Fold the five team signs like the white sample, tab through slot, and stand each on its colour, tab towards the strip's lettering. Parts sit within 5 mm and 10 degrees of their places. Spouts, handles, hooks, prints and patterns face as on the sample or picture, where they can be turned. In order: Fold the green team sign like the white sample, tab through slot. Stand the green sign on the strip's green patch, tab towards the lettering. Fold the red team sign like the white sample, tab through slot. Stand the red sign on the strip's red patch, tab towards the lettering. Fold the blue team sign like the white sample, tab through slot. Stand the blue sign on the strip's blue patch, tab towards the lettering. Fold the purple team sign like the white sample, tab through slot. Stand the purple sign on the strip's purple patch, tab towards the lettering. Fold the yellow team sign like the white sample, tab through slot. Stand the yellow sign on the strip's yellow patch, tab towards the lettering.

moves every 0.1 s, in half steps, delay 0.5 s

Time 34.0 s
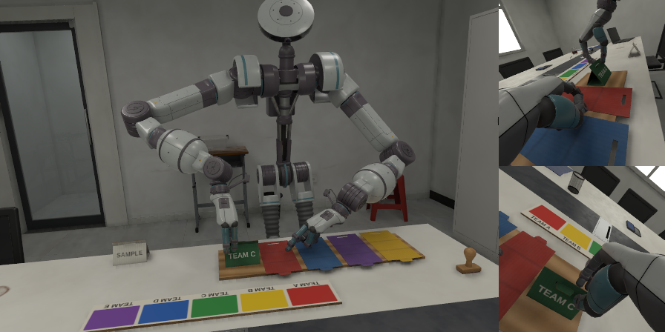C512 R479623504499599511511512401015t522541652i530575654m506579654e389521585 L547640522459591507566524571000t544404617i540364650m507450581e665580615

R502500501
R501500503 L499502502
R501500503 L499504502
hold
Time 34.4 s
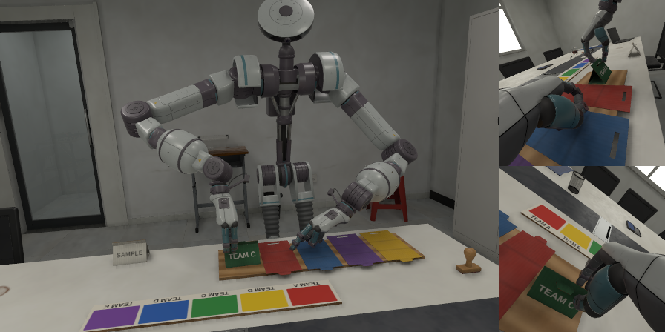C512 R479623504498599511511512401019t521538653i530577655m506578654e389521585 L549640522459591508567524571000t544404617i540364650m507450581e667579616

hold
hold
Rt500502500i500496500m500497500
Rt500504500i500495500m500495500
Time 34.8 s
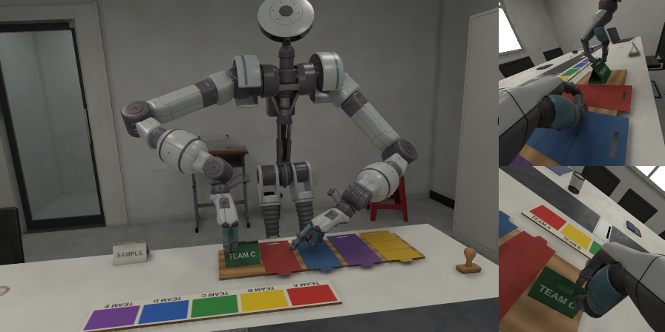C512 R479623504498599511511512401019t521538653i530577655m506578654e389521585 L550640522459591508567524571000t544404617i540364650m507450581e667579616

Ri500494500m500495500
Rt500503501i500494500m500495500
Rt500503501i500494500m500495500
Rt500504500i500494500m500495500
Rt500506500i500495500m500495500
Rt500506500m500495500
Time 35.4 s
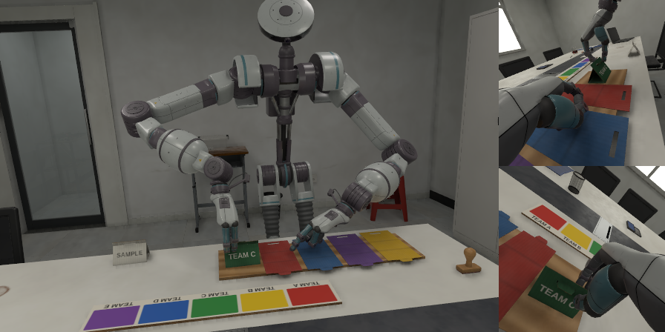C512 R479623504498599511511512401015t521540653i530574655m506576654e389521585 L550640522459591508567524571000t544404617i540364650m507450581e667579616

Rt500503499i500497499m500500499
Rt500503498i500497498
R500498500
R500494500
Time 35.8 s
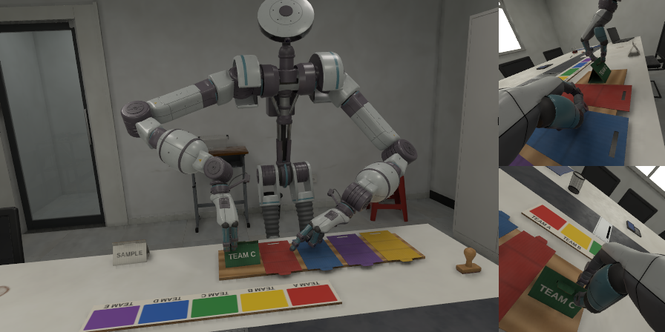C512 R479623504498599511511512401004t522544654i530568655m506569655e389521585 L550640522459591508567524571000t544404617i540364650m507450581e667579616

R500484500
R500476500
R500476500
hold
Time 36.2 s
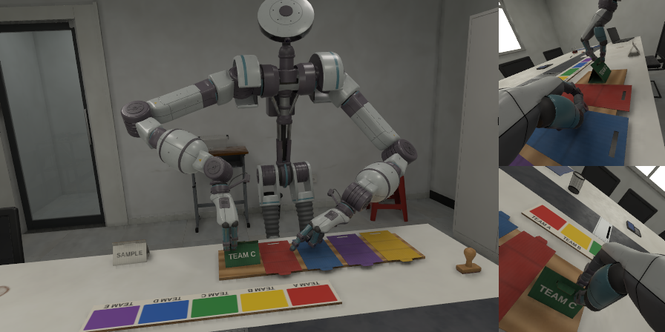C512 R479623505498599512511512401001t521545654i530566655m506568654e389521585 L550640522459591508567524571000t544404617i540364650m507450581e667579616

hold
L500500500
hold
R497496489500502500500
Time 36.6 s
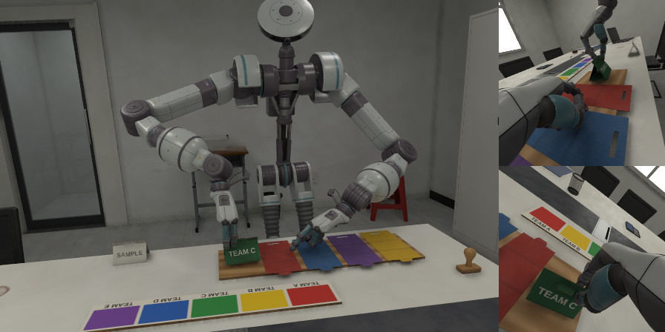C512 R479619505498599511511512401001t521545653i530566654m506568654e389520585 L549640522459591508567524571000t544404617i540364650m507450581e667579616

R492490472
R485484449500502500500
R480480428500504500500
R475478411
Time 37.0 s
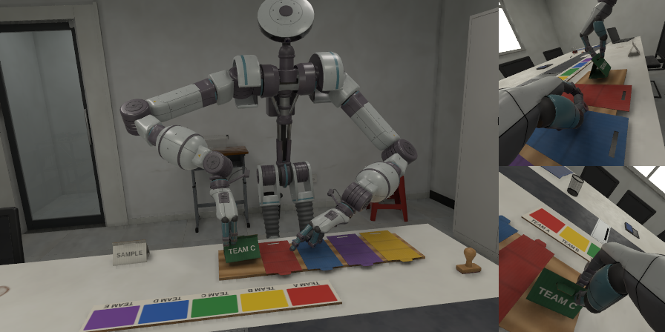C512 R479618505498599512511512401001t521545653i530566654m506568654e388519586 L549640522459591508567524571000t544404617i540364650m507450581e667579616

R472480400498504499500e518498466
R470488395
R470492393498502499500
R470498393498504499500
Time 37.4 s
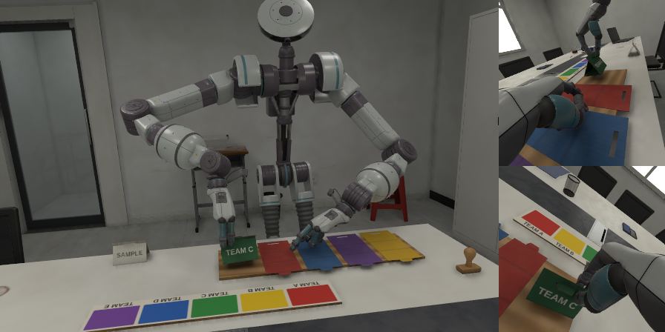C512 R477616497499599512510512401001t521545653i530566654m506568654e389519584 L550640522459591508567524571000t544404617i540364650m507450581e667579616

R470506393
R472516402497504501500e539516454
R474518413
R480518432496502501500
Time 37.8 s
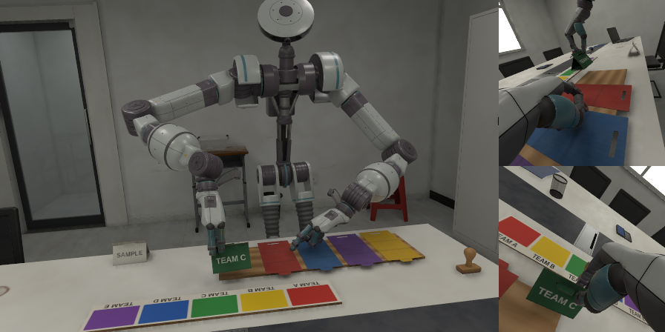C512 R471612476499599512507512401001t521545653i530566654m506568654e393519577 L550640522459591508567524571000t544404617i540364650m507450581e667579616

R486518453496504501500
R492514474
R497506491
R499500497t502503500i500499500m500499500
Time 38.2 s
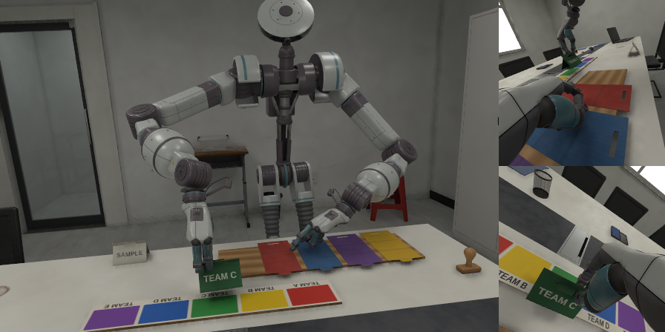C512 R465614455500599511505511401001t521545653i530566654m506568654e401523567 L549640522459591508567524571000t544404617i540364650m507450581e667579616

hold
hold
R497514501
R497526501501500503500
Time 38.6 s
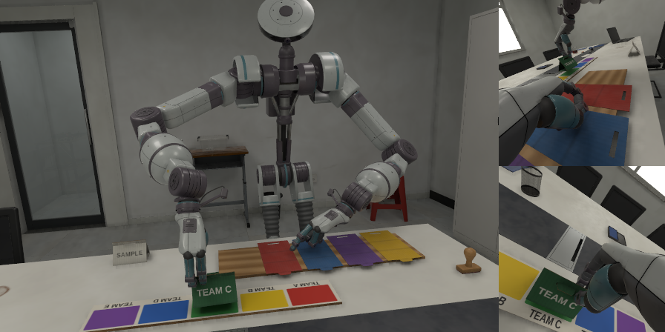C512 R462617446500599510503510401001t521545653i530566654m506568654e406526562 L550640522459591508567524571000t544404617i540364650m507450581e667579616

R499530502
R501522498
R500516500
R500512500t500502499
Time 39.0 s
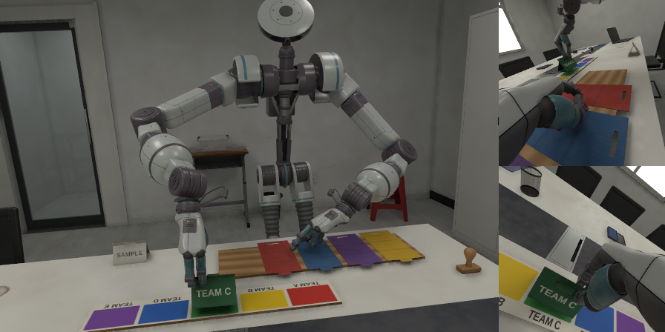C512 R462617446500600510503510401001t522546654i530567655m506568654e406526562 L550640522459591508567524571000t544404617i540364650m507450581e667579616

Rt500501500i500499500
R499504502t500499500i500501500m500501500
hold
Rt500499500i500502500m500502500
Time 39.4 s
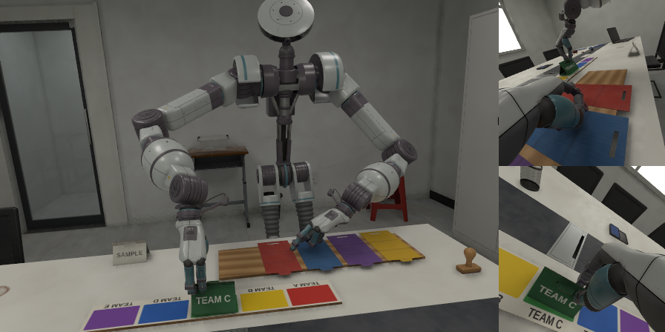C512 R462623446499599510503510401001t522546654i530567655m506568654e408528561 L550640522459591508567524571000t544404617i540364650m507450581e667579616

Rt500499500i500502500m500502500
Rt500497500i500504500m500504500
Rt500493499i500509499m500506500
Rt500495499i500510499
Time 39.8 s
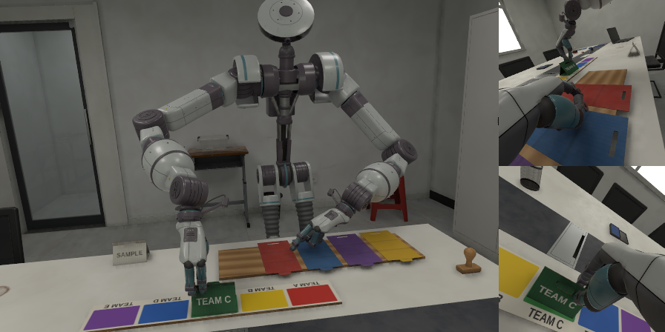C512 R462623446499599510503510401002t522545654i530567655m506568654e408529561 L550640522459591508567524571000t544404617i540364650m507450581e667579616

Rt500498500i500505500
Rt500501500
hold
Ri500499500
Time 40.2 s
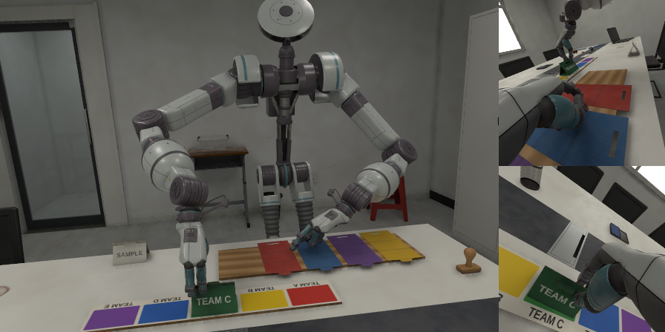C512 R462624446499599510503510401008t522543654i530570655m506572654e408529561 L550640522459591508567524571000t544404617i540364650m507450581e667579616

hold
hold
R501494496t499496500i500504500m500504500
R502486494t499492500i500507500m500508500
R501474490t500490500i500510500m500511500
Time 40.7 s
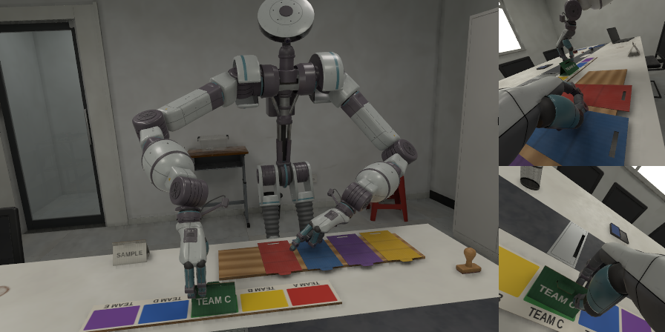C512 R462624446499599510503510401016t522540653i530576655m506576654e408529561 L550640522459591508567524571000t544404617i540364650m507450581e667579616

R501468492t500489500i500511500m500511500
R500460500t500489500i500511500m500511500e492478499
R497458514502500501500t500489500i500511500m500511500
R495460540502498501500
R493472571504494501500
R493482590506488502500
